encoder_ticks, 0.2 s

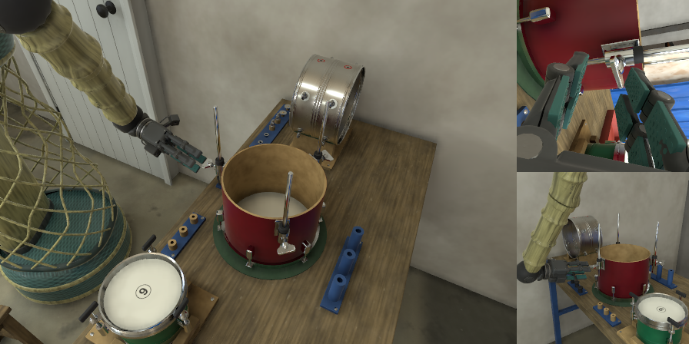R joints 96 26 28 112 13 98 -88, 747 -293 929, 84 -50 -22, -8 -51 86, 40. Torso joints 823. Base. Camera 904 -971 1556, 2 71 -70, 100 0 2
3139,2344,2367,3319,2199,3165,1043,40,823,0,0,2048

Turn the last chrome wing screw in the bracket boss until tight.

3147,2272,2270,3304,2164,3228,946,40,820,0,0,2048
